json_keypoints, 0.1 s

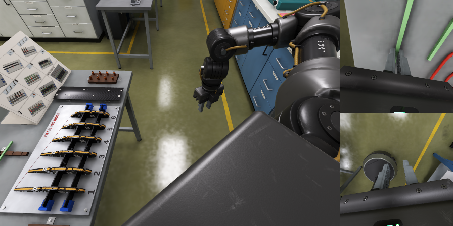R 366 -451 971, 0 0 -100, -19 -98 0, 32. L 292 814 855, 0 0 -100, -67 -74 0, 7. Base. Camera 108 -47 1520, 48 -39 -79, -63 -78 0
{"right": {"points": [366.3, -451.8, 1091.5, 370.8, -426.0, 971.5, 361.2, -476.7, 971.4]}, "left": {"points": [291.6, 813.7, 975.3, 282.8, 803.6, 855.3, 300.7, 823.6, 855.3]}, "base": [0.0, 0.0, 0.000]}

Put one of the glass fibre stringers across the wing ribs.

{"right": {"points": [366.2, -452.0, 1091.5, 370.8, -426.2, 971.6, 361.1, -476.8, 971.4]}, "left": {"points": [292.4, 814.4, 1021.8, 286.0, 806.8, 901.8, 299.5, 822.0, 901.8]}, "base": [0.2, 0.0, -0.001]}
